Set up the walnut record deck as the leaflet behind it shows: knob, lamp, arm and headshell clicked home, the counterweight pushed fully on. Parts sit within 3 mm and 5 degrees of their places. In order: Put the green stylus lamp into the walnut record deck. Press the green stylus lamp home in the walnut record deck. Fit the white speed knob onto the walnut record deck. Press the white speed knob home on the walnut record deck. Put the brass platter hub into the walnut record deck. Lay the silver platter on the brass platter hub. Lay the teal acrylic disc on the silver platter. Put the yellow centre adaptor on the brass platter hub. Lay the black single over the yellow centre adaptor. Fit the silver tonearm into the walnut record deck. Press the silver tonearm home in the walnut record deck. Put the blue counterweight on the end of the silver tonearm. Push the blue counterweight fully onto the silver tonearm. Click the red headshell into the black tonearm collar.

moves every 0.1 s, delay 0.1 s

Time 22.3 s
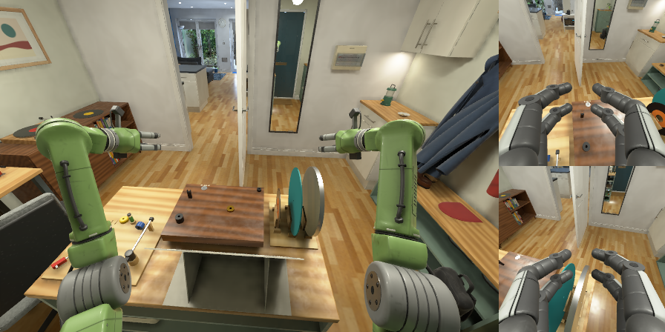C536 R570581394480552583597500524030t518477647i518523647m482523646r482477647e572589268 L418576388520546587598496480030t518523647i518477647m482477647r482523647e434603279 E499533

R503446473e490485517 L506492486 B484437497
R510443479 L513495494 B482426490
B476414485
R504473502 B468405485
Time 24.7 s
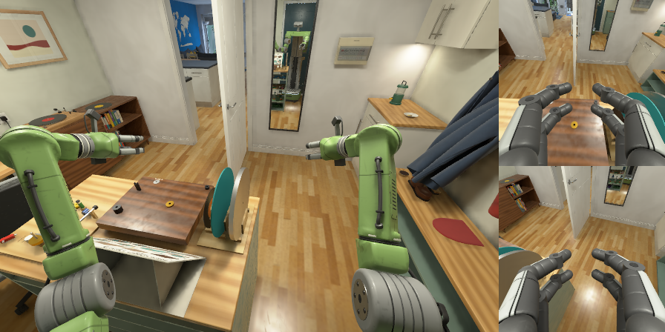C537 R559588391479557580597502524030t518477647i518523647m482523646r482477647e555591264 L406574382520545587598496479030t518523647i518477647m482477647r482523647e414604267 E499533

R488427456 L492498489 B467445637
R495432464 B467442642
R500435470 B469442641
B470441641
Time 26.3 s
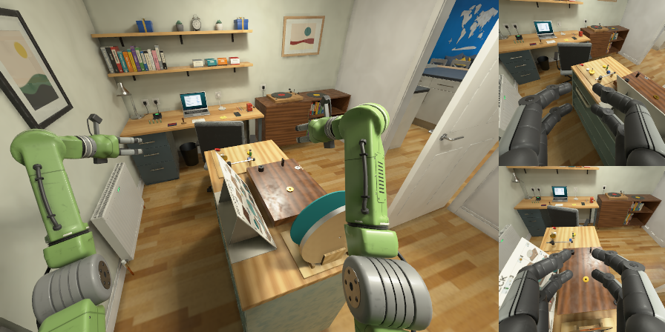C536 R552577395481552583597497524030t518477647i518523647m482523646r482477647e553588269 L401578389521546586598494480030t518523647i518477647m482477647r482523647e413602272 E499533

R514448454 B496467552
R513435460 B495472543
R514448484 L516495503 B495478533
R508483521 L509514533 B499477534
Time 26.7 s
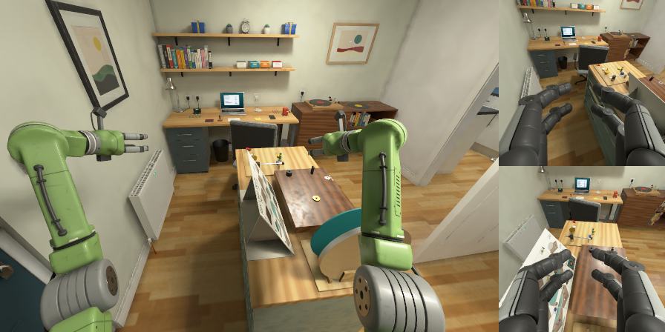C533 R562567398481546587597496524030t518477647i518523647m482523646r482477647e562587290 L411568394521541589598497479030t518523647i518477647m482477647r482523647e423602298 E499533

R498519542 B504476535
R494521533 B506478529
R495504508e499497497 B505483521
L497490484 B502489514
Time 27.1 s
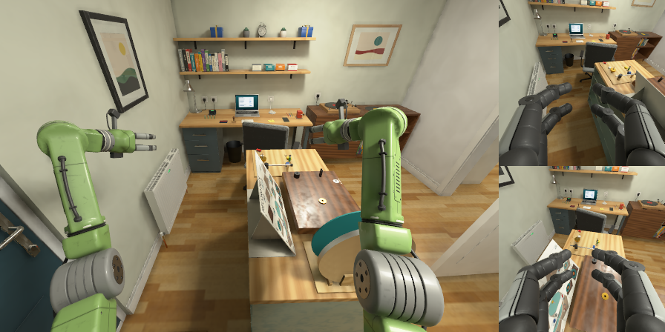C534 R562570401481547586597496524030t518477647i518523647m482523646r482477647e561584282 L410576398521546586598495479030t518523647i518477647m482477647r482523647e422600290 E499533

B499495506
B498495501
B499490500
R500507510499500501500 B500482500
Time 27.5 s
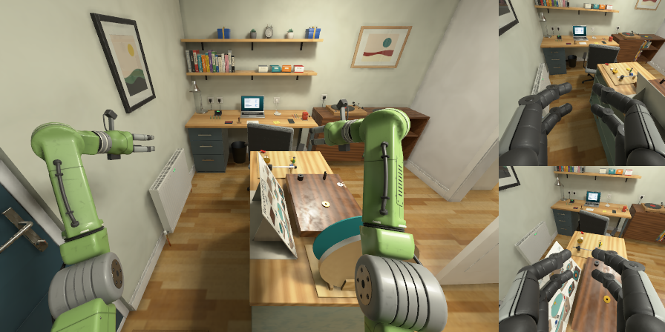C533 R562568402481545587597495524030t518477647i518523647m482523646r482477647e562586288 L410574399521543588598496479030t518523647i518477647m482477647r482523647e424602298 E499533

B501475500
B501469500
B500463500
B499457500
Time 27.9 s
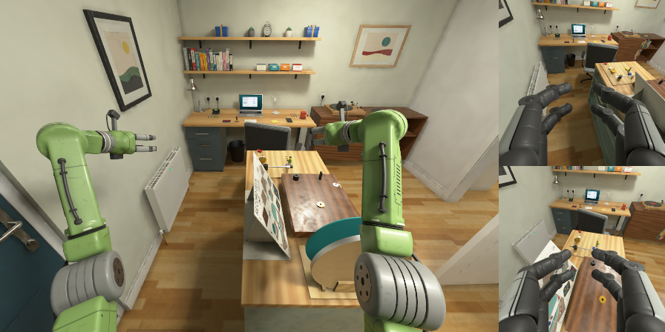C534 R563570401481546587597496523030t518477647i518523647m482523646r482477647e564586283 L411576398521545587598496479030t518523647i518477647m482477647r482523647e426602293 E499533

B499452501
B500447501
B500443501
B500439500
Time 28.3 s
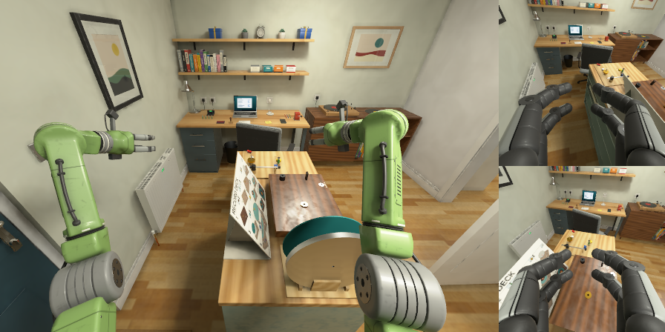C534 R562569401481546587597496523030t518477647i518523647m482523646r482477647e565586286 L411575398521544587598496479030t518523647i518477647m482477647r482523647e427602296 E499533

B501436500
B501434500
B500432501
B499431501
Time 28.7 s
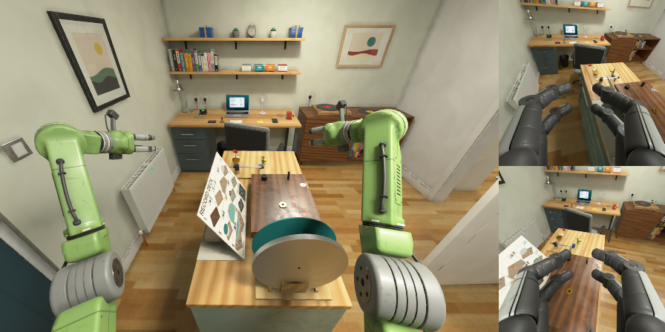C534 R562569401481546587597496523030t518477647i518523647m482523646r482477647e565586285 L410575398521544587598496479030t518523647i518477647m482477647r482523647e426602294 E499533

B500432501
B500433500
B500434500
B500436500
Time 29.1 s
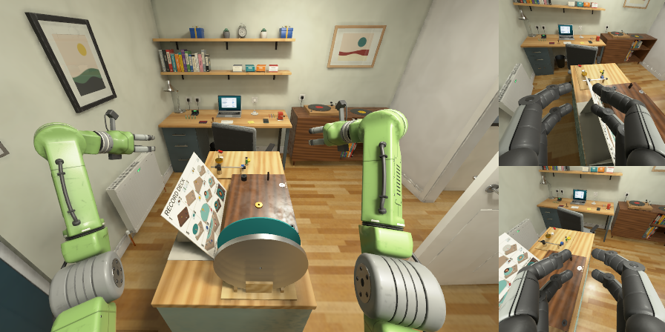C534 R562569401481546587597496524030t518477647i518523647m482523646r482477647e564586286 L410575398520544587598496479030t518523647i518477647m482477647r482523647e426602295 E499533

B500439501
B500443501
B500447500
B500452500
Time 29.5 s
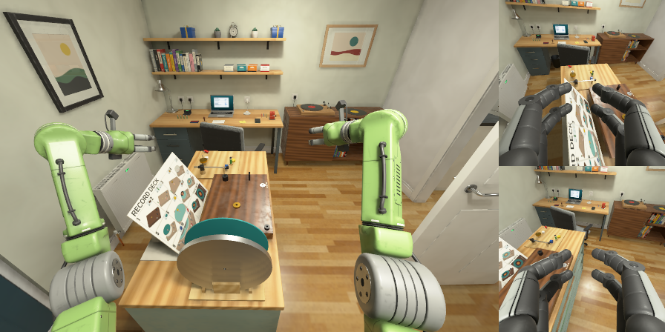C534 R562569401481546587597496524030t518477647i518523647m482523646r482477647e563586285 L410575398520544587598496479030t518523647i518477647m482477647r482523647e424602294 E499533

B500457500
B500463501
B500469500
B500476500
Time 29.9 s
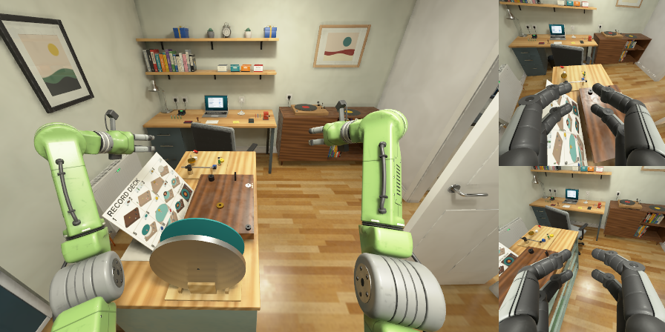C534 R562569401481546587597496524030t518477647i518523647m482523646r482477647e562586285 L410575398520544587598496479030t518523647i518477647m482477647r482523647e423602294 E499533

B500483500
B500490500
B500496501
B500496505
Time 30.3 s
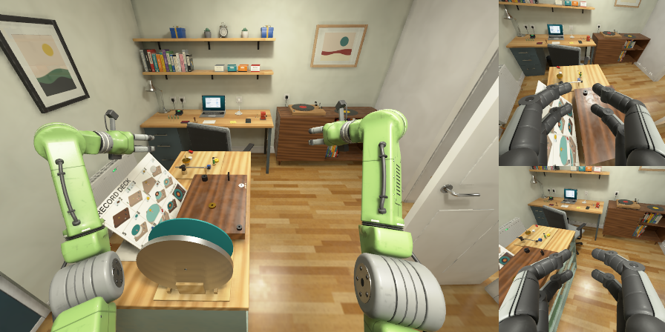C534 R562569401481546587597496524030t518477647i518523647m482523646r482477647e560586285 L410575398520544587598496479030t518523647i518477647m482477647r482523647e421602294 E499533

B500493511
B500488518
B501482525
B501477532
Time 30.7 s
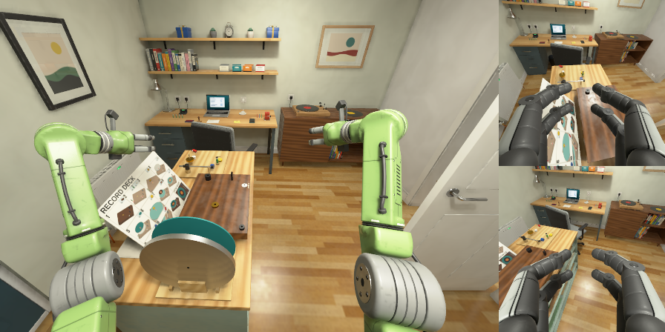C534 R562569401481546587597496524030t518477647i518523647m482523646r482477647e563586286 L411575398521544587598495479030t518523647i518477647m482477647r482523647e424602294 E499533

B501473538
B501469544
B501465549
B502462555
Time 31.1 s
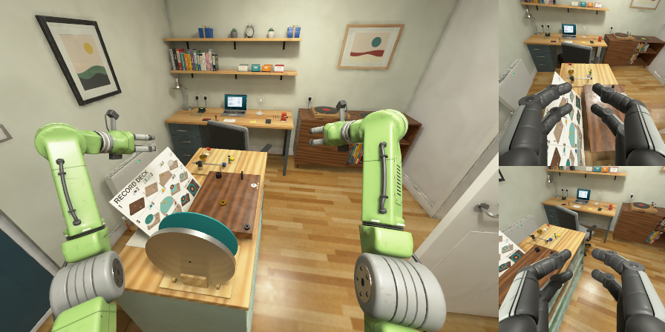C534 R562569401481546587597496524030t518477647i518523647m482523646r482477647e562586287 L410575398520544587598496479030t518523647i518477647m482477647r482523647e423602293 E499533

B503458561
B503454566
B503452569
B503449573
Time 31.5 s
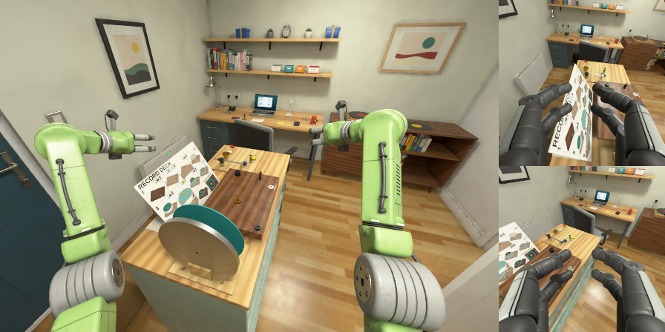C534 R562569401481546587597496524030t518477647i518523647m482523646r482477647e563586287 L410575398521544587598496479030t518523647i518477647m482477647r482523647e424602293 E499533

B504447577
B504445580
B504443582
B504442583
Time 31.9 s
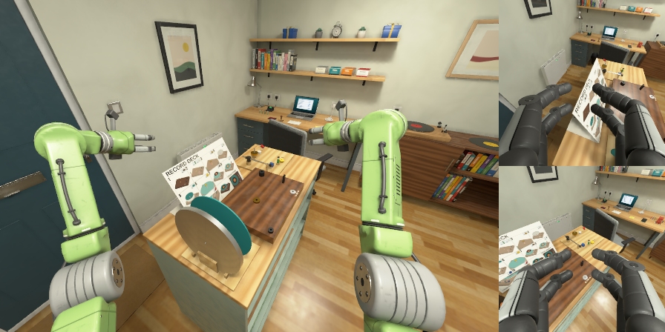C534 R562569401481546587597496524030t518477647i518523647m482523646r482477647e562586288 L410575398521544587598496479030t518523647i518477647m482477647r482523647e423602293 E499533

B505441585
B505441585
B505441585
B504441584
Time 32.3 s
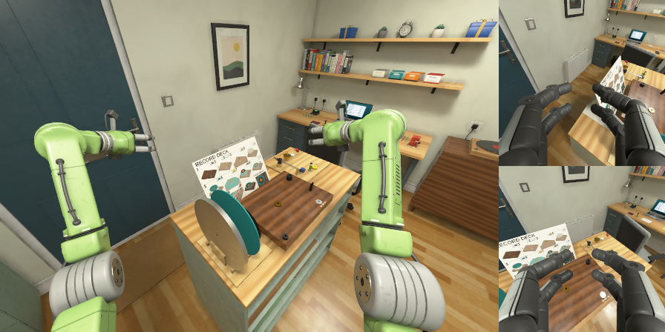C534 R562569401481546587597496524030t518477647i518523647m482523646r482477647e562586288 L410575398521544587598496479030t518523647i518477647m482477647r482523647e423602293 E499533

B504442583
B504443582
B504445579
B504447576
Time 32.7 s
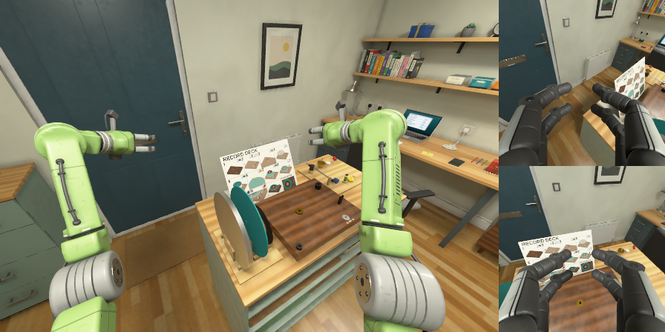C534 R562569401481546587597496524030t518477647i518523647m482523646r482477647e562586288 L410575398521544587598496479030t518523647i518477647m482477647r482523647e423602293 E499533

B504450573
B503452569
B503455565
B502458561
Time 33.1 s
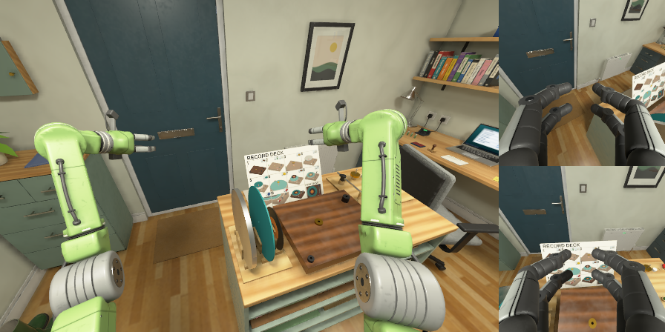C534 R562569401481546587597496524030t518477647i518523647m482523646r482477647e562586287 L410575398521544587598496479030t518523647i518477647m482477647r482523647e423602293 E499533

B502462555
B501465549
B501469544
B501474538
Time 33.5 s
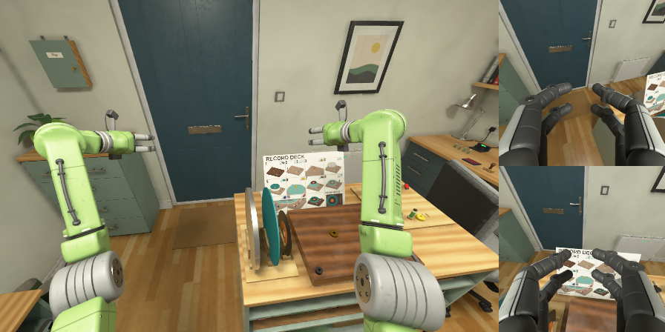C534 R562569401481546587597496524030t518477647i518523647m482523646r482477647e561586286 L410575398520544587598496479030t518523647i518477647m482477647r482523647e422602293 E499533

B501479531
B501483524
B500488518
B500493511
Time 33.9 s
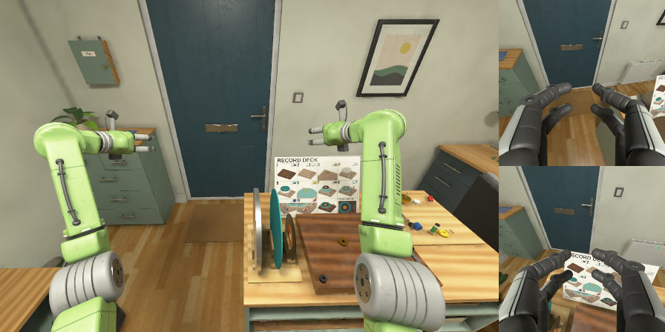C534 R562569401481546587597496524030t518477647i518523647m482523646r482477647e561586286 L410575398520544587598496479030t518523647i518477647m482477647r482523647e422602294 E499533

B500497504
B500497500
B501493500
B501488500
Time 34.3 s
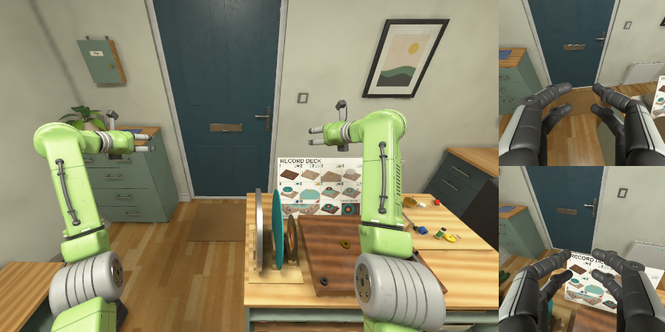C534 R562569401481546587597496524030t518477647i518523647m482523646r482477647e562586285 L410575398521544587598496479030t518523647i518477647m482477647r482523647e423602295 E499533

B502483500
B502478500
B503473500
B503469500
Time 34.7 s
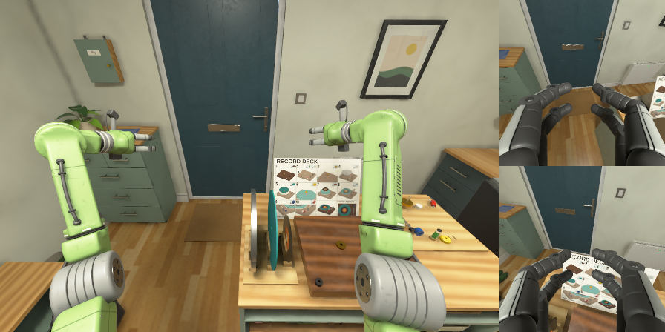C534 R562569401481546587597496523030t518477647i518523647m482523646r482477647e564586285 L411575398521544587598496479030t518523647i518477647m482477647r482523647e425602295 E499533

B504466500
B504461501
B505457501
B505453500
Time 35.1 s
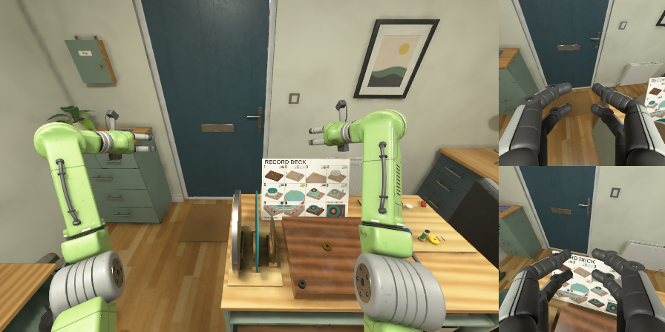C534 R562569401481546587597496524030t518477647i518523647m482523646r482477647e564586286 L410575398521544587598496479030t518523647i518477647m482477647r482523647e426602295 E499533

B505450500
B505447500
B506444501
B507441500
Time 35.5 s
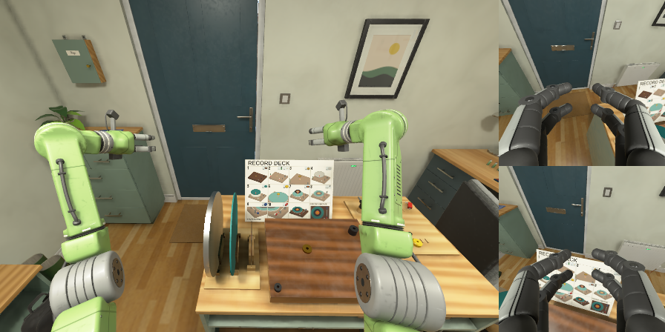C534 R562569401481546587597496523030t518477647i518523647m482523646r482477647e564586286 L410575398521544587598496479030t518523647i518477647m482477647r482523647e426602295 E499533

B507438500
B507436500
B507433501
B507432501
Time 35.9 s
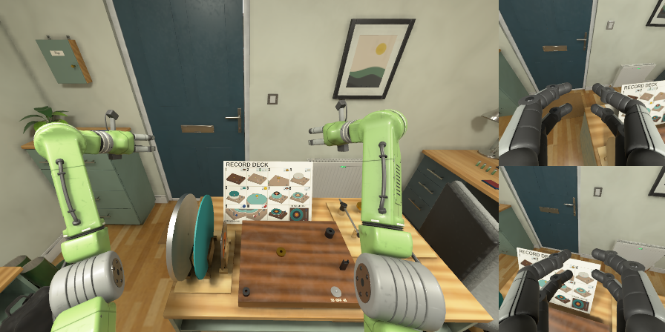C534 R562569401481546587597496524030t518477647i518523647m482523646r482477647e565586286 L410575398521544587598496479030t518523647i518477647m482477647r482523647e427602295 E499533

B507431500
B508430500
B508429501
B508429501
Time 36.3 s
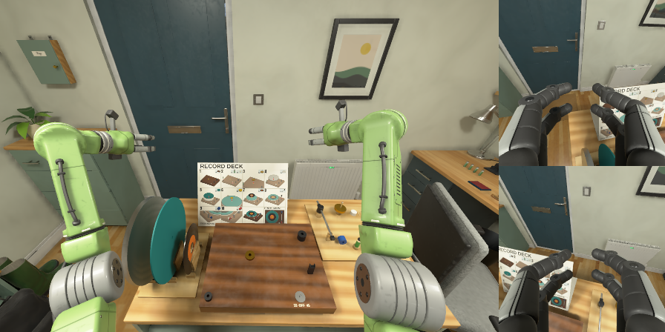C534 R562569401481546587597496524030t518477647i518523647m482523646r482477647e565586286 L410575398520544587598496479030t518523647i518477647m482477647r482523647e426602295 E499533

B507428500
B507428500
B507430501
B508430501
